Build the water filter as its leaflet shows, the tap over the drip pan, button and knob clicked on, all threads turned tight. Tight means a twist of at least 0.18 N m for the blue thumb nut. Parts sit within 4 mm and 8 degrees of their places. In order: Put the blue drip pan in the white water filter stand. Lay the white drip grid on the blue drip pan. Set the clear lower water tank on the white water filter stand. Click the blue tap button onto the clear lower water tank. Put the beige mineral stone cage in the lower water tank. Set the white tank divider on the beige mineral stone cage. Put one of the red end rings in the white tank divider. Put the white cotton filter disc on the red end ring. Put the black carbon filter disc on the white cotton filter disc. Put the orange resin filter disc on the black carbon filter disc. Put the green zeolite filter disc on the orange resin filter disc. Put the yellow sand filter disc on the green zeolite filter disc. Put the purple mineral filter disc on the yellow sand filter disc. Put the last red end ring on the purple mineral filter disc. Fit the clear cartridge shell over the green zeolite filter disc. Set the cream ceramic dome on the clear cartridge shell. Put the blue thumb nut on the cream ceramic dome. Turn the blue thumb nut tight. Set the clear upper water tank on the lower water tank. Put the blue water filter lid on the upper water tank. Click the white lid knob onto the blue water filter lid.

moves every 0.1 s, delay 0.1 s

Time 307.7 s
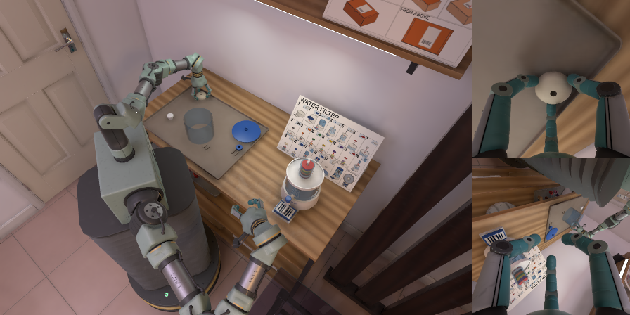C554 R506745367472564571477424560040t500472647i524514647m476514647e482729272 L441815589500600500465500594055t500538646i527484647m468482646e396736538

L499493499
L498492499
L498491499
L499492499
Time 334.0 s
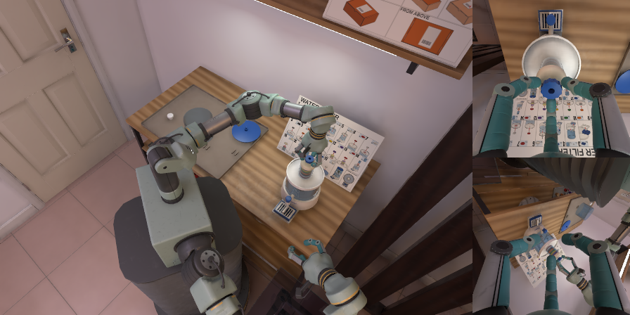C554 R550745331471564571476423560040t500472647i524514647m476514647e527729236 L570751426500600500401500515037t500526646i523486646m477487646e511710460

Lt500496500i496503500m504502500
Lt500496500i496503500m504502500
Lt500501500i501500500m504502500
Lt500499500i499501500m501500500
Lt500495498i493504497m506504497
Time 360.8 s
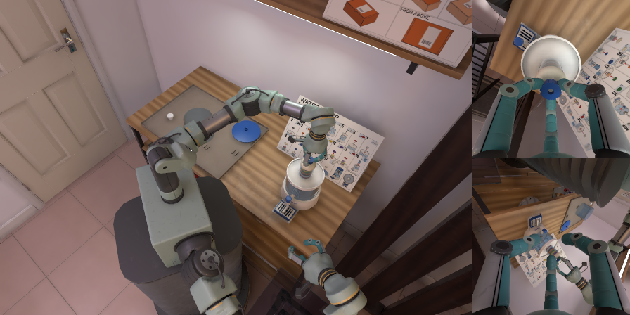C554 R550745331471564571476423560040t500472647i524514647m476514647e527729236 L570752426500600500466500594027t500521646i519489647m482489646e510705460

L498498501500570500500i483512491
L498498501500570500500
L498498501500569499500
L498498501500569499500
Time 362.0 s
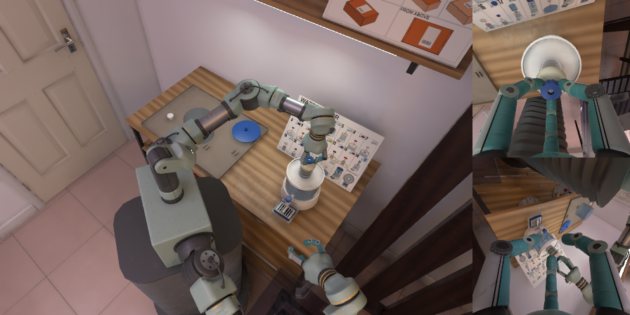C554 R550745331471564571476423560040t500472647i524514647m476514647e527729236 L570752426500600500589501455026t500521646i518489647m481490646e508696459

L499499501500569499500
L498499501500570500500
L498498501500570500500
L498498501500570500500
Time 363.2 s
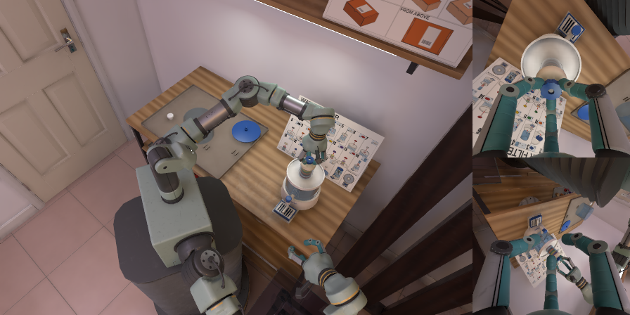C554 R550745331471564571476423560040t500472647i524514647m476514647e527729236 L570752426500600500411500453026t500521646i519490646m482490646e507691457

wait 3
Lt500490496i488508495m512506495
Lt500496499i496503499m504502499
Lt500501500i501500500m499500500
L498499500t500502500i502499500m498499500
Lt500503499i503498499m497498499
Lt500503499i503498499m497498499
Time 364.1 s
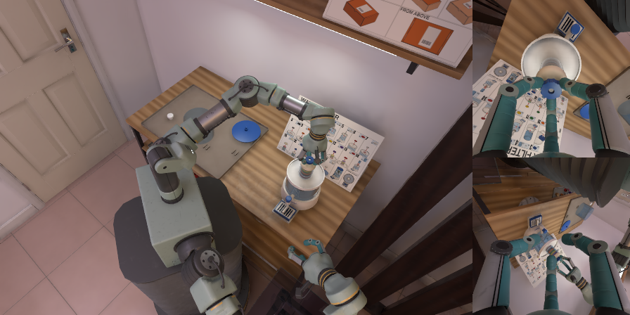C554 R550745331471564571476423560040t500472647i524514647m476514647e527729236 L570752426500600500411500455030t500524647i521489647m481489646e507691457

hold
Lt500502500m498499500
L498499501500496500500i501499500m498499501
L498499501500478500500
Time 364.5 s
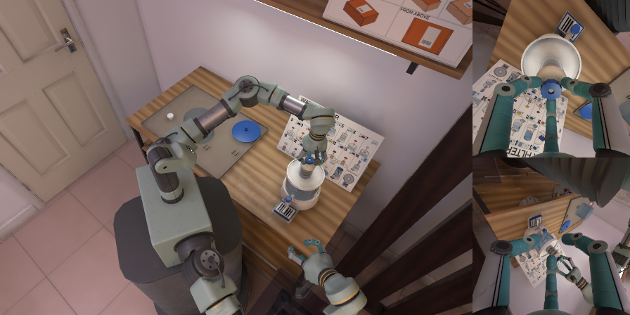C554 R550745331471564571476423560040t500472647i524514647m476514647e527729236 L570752426500600500411500455037t500527646i524487646m478487645e507691457

L498499501500457500500e503507500
L498498501500440500500
L498498501500433500500
L499498501500431499500
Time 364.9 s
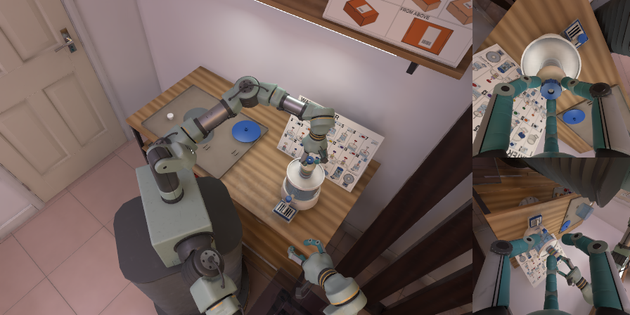C554 R550745331471564571476423560040t500472647i524514647m476514647e527729236 L570752426500600500433500425038t500527646i524487646m477487646e507692458

L499499500500431499500
L498499500500431499500
L498499500500430500500
L498499501500430500500
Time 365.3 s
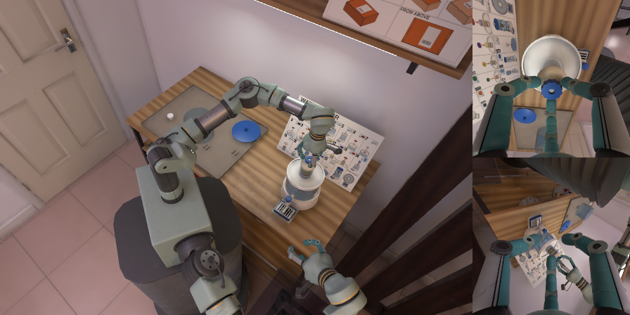C554 R550745331471564571476423560040t500472647i524514647m476514647e527729236 L570752426500600500506500400038t500527646i524487646m477487646e507693458

L498499501500430500500
L498499501500431500500
L498498501500431500500e503509500
L498498500500431500500
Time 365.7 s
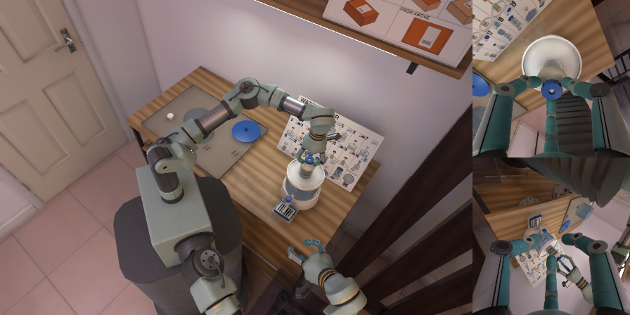C554 R550745331471564571476423560040t500472647i524514647m476514647e527729236 L570752426500600500576500435038t500527646i524487646m477487646e507694459

L498499500500431500500
L499499500500431500500
L499499501500431500500
L499498501500430500500
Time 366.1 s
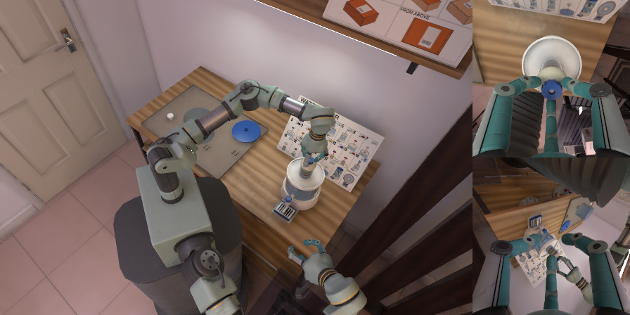C554 R550745331471564571476423560040t500472647i524514647m476514647e527729236 L570752426500600500600500508038t500527646i524487646m477487646e508697459

L498499501500430500500
L498499500500431500500e503511500
L498499500500431500500
L498498500500431500500
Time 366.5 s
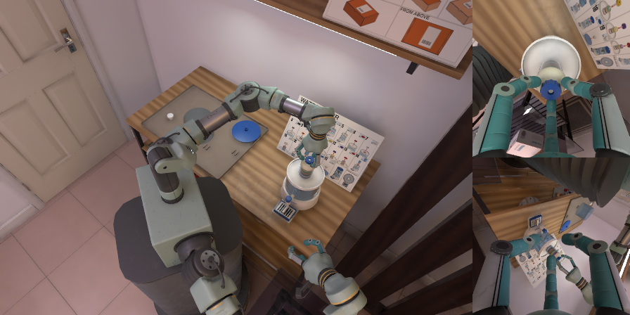C554 R550745331471564571476423560040t500472647i524514647m476514647e527729236 L570752426500600500564500577038t500527646i524487646m477487646e508699460

L498499500500431500500
L498499501500431500500
L498499500500431500500
L498499501500430500500e505514498
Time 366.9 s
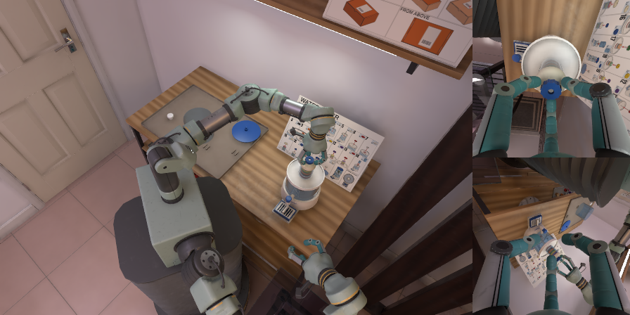C554 R550745331471564571476423560040t500472647i524514647m476514647e527729236 L570752426500600500491500600038t500527646i524487646m477487646e509703460

L499499501500430500500
L499498500500431500500
L499499500500435500500
L498498500500453500500
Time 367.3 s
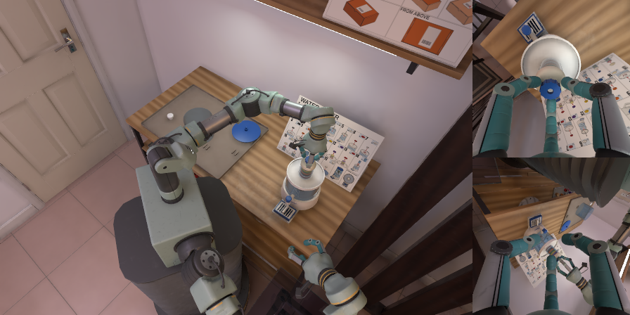C554 R550745331471564571476423560040t500472647i524514647m476514647e527729236 L570752426500600500422500563038t500527646i524487646m477487646e510707460

L498499501500474500500
hold
hold
hold
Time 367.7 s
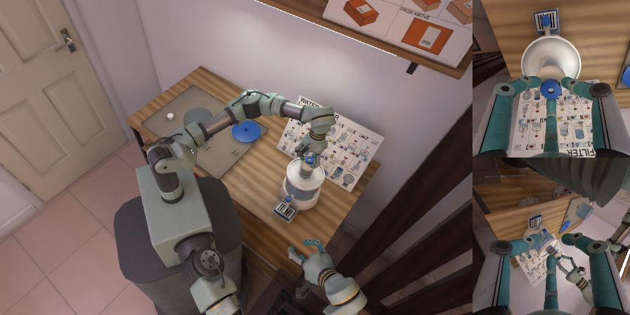C554 R550745331471564571476423560040t500472647i524514647m476514647e527729236 L570752426500600500403500526038t500527646i524487646m477487646e510708460

Lt500497500i497501500m503502500
Lt500496500i496502500m504502500
hold
Lt500496500i496502500m504502500
Lt500496500i500499500m504502500
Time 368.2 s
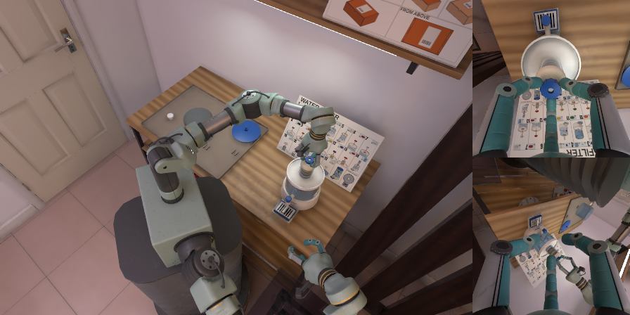C554 R550745331471564571476423560040t500472647i524514647m476514647e527729236 L570752426500600500403500526032t500524646i522488646m480488646e510708460

Lt500501500m502501500
Lt500492497i489506495m510506495
Lt500485493i479512489m519511489
L498500500t500486494i481512490m517510490
L498501500t500485493i480513489m519510489
L498504500
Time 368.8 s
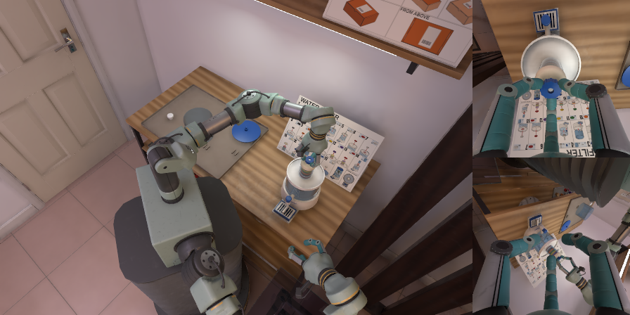C554 R550745331471564571476423560040t500472647i524514647m476514647e527729236 L570752426500600500403500526027t500521646i520488646m482490646e510709460

L498507500
L498509500500504500500t500483492i478514487m521511488
L498509500500522500500t500481491i475516485m524512486
L498509500500544500500t500479489i473518483m526514483
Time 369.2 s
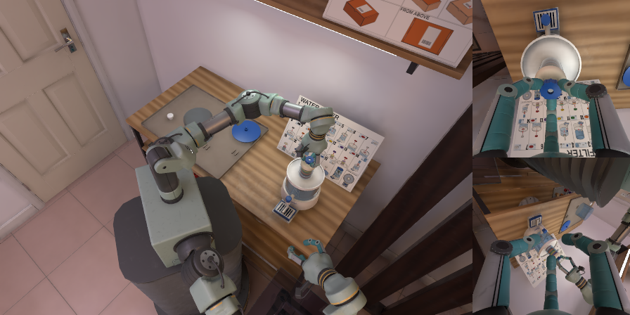C554 R550745331471564571476423560040t500472647i524514647m476514647e527729236 L570752426501600500404501528026t500521645i519488645m482491645e510709460

L498508500500561501500i474519483m527513483
L498508500500568501500
L498508500501570501500
L498508500501570500500
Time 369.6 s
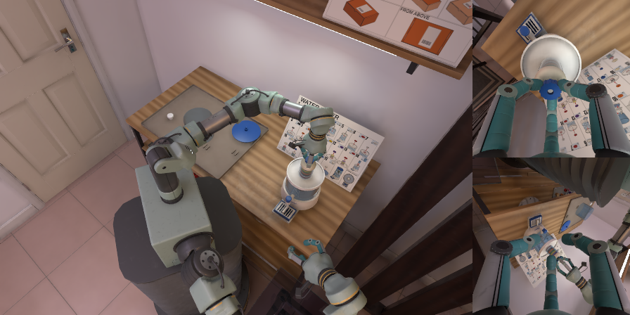C554 R550745331471564571476423560040t500472647i524514647m476514647e527729236 L571753426500600500440500580026t500520645i519487645m482491645e510706460

L497508500500571500500
L497508501500571501500i475520484m527511484
L497508501500571501500e501498498
L497508501501570501500e501499498
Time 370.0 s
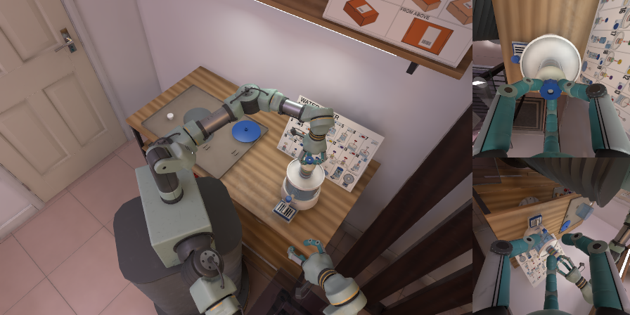C554 R550745331471564571476423560040t500472647i524514647m476514647e527729236 L571753426501600500516500599026t500520645i519488645m482491645e509702460

L497508501501570501500i473517483m526514483
L497508501501570501500
L497508502500571501500
L497508502500571500500
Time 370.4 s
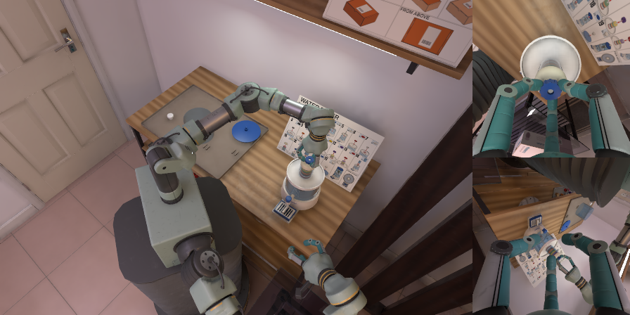C554 R550745331471564571476423560040t500472647i524514647m476514647e527729236 L571753426500600500581500558026t500521645i518487645m482492645e509700460

L498508502500571500500
L498508502500568500500
L498508503500559501500
L498507503500548501500i475519484m528511484
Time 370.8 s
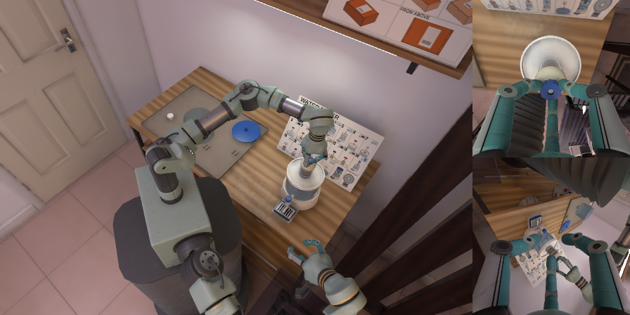C554 R550745331471564571476423560040t500472647i524514647m476514647e527729236 L570753426501600500599499483026t500521645i518487645m482493645e508697459

L499507503500540501500
L499507502500537500500
L499507502500536500500
L499507502500536500500
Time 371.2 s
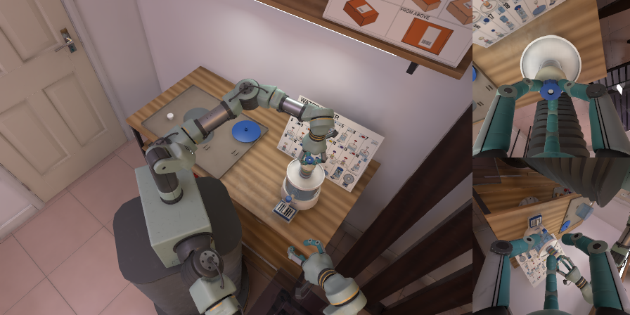C554 R550745331471564571476423560040t500472647i524514647m476514647e527729236 L570753426500600500580500440026t500521645i518487645m482493645e508696459

L499507502500535501500i476520484m528510483
L499507502501534501500
L499507502501524500500
L499507502500514500500i477522484m529508484
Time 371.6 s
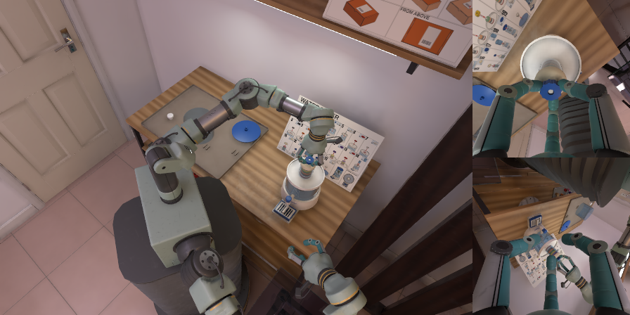C554 R550745331471564571476423560040t500472647i524514647m476514647e527729236 L570753426500600500552500414026t500520645i517486645m481494645e508695458

Lm530506484
hold
hold
L499507502500509500500i478523484m531504484
L499507502500515500500
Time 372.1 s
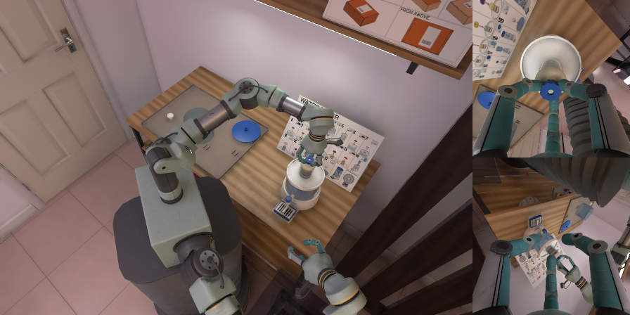C554 R550745331471564571476423560040t500472647i524514647m476514647e527729236 L570753426500600500545500411026t500520645i517486645m481495644e507694459

L499507502500516500500
hold
hold
hold
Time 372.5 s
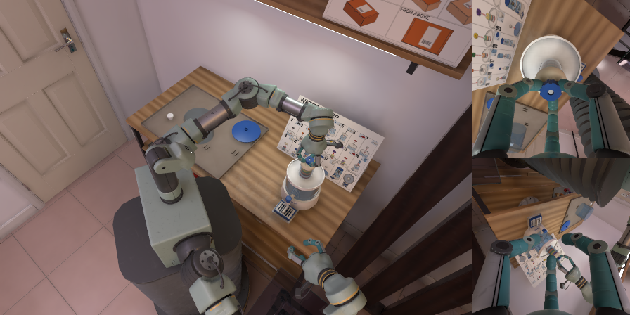C554 R550745331471564571476423560040t500472647i524514647m476514647e527729236 L570753426500600500533500405025t500521645i518487645m482493645e507694459

hold
L499506502500508501500
L499506502500513501500
L499506502500513500500
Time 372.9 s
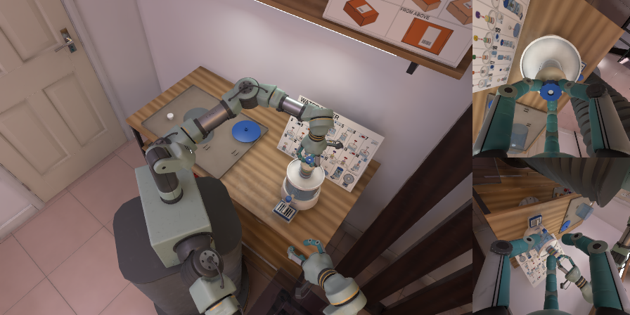C554 R550745331471564571476423560040t500472647i524514647m476514647e527729236 L570753426500600500529500404025t500520645i518487645m482492645e507694459

hold
hold
Li478523484m531506483
hold
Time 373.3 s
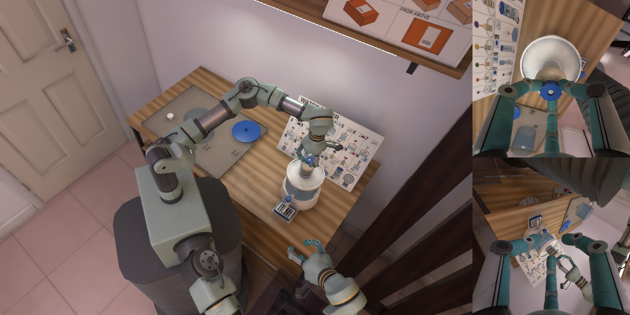C554 R550745331471564571476423560040t500472647i524514647m476514647e527729236 L570753426501600500521499402025t500521645i518487645m482492645e507694459

hold
L499506502501499501500
L499506502501497501500
L499505502500494501500
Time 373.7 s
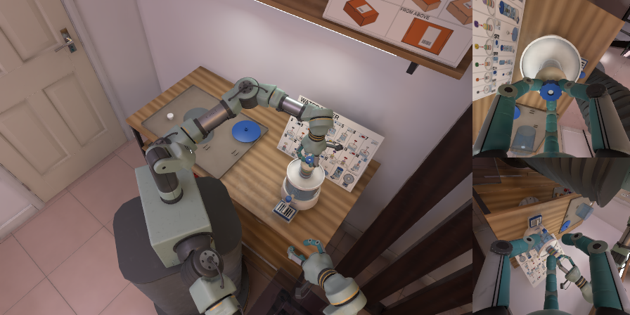C554 R550745331471564571476423560040t500472647i524514647m476514647e527729236 L570753426500600500522500402025t500521645i519488645m483491645e507694459

L499505502500493500500t499479489m529508484
L499504501500492500500
L500503500500493500500
L500501500i475520483m527511484
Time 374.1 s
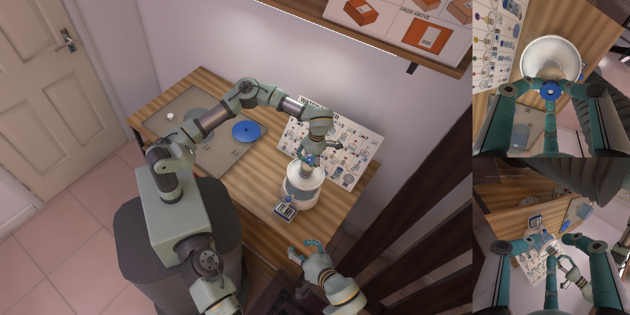C554 R550745331471564571476423560040t500472647i524514647m476514647e527729236 L570753426500600500530500405025t500520645i520490645m484489645e507694459

L500499499
Li474518483m526512484
L499499499500500500500
Li473517483m525513484
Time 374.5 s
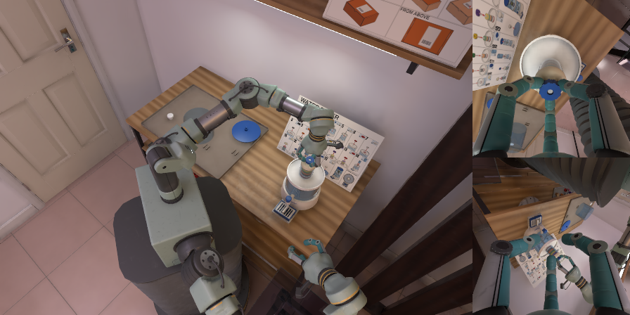C554 R550745331471564571476423560040t500472647i524514647m476514647e527729236 L570753425500600500533500406026t500520645i521490645m485489645e507694458

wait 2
Lt500480490i474516484m524513486
Lt500490496i487508494m512507494
Lt500501500i500501500m501500500
Lt500502500i501500500m499499500
Lt500503500i502499500m498499500
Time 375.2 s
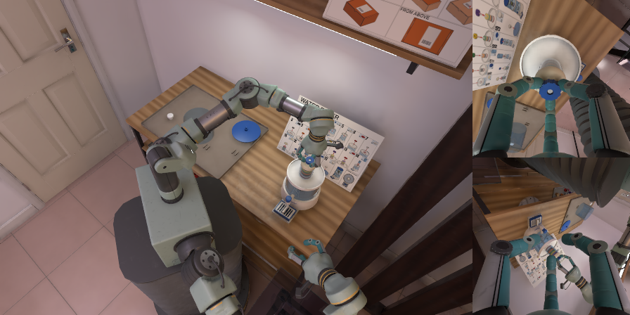C554 R550745331471564571476423560040t500472647i524514647m476514647e527729236 L570753425500600500533500406027t500521645i521489646m484489645e507694458

Lt500503500i503499500m498498500
Lt500509500i508496500m491495500
Lt500518501i515491500m480490500
Lt500525501i520487500m475488500
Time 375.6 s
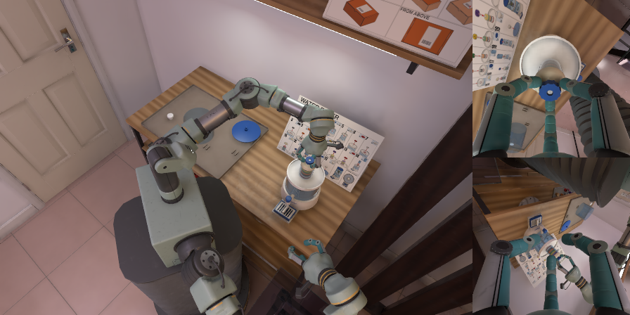C554 R550745331471564571476423560040t500472647i524514647m476514647e527729236 L570753425500600500533500406036t500526645i525487646m480486646e507694458

Lt500528501i523485500m474487501
Lt500528500i524485500m475487500
Lt500526500i525485500m476486500
Lt500526499i524486498m476486498
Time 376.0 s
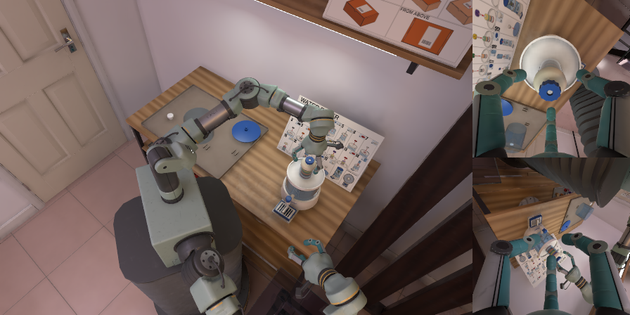C554 R550745331471564571476423560040t500472647i524514647m476514647e527729236 L570753425500600500533500406098t500557647i549472647m451472647e507694458

Lt500525495i524486493m476486493
Lt500518494
hold
Lt500506497
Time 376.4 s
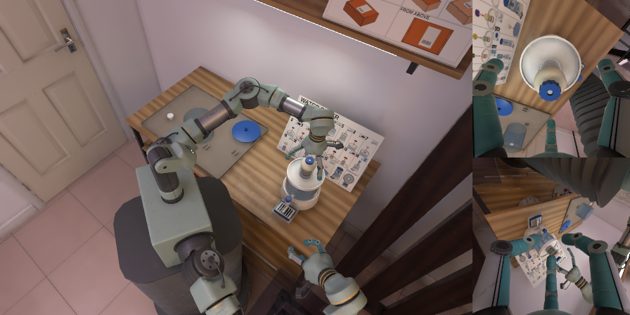C554 R550745331471564571476423560040t500472647i524514647m476514647e527729236 L570753425500600500533500406142t500588643i577455642m423456642e507694458

Lt500504498
Lt500501499
hold
hold
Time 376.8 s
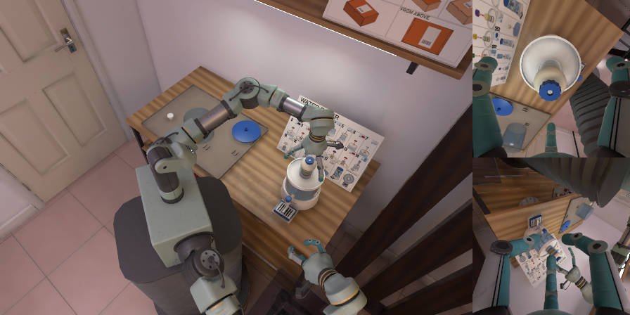C554 R550745331471564571476423560040t500472647i524514647m476514647e527729236 L570753425500600500533500406142t500593640i581453640m420454640e507694458

L498490501
L496475503
L485467511
L469471522500499500500e477487524
L454485533e465494541
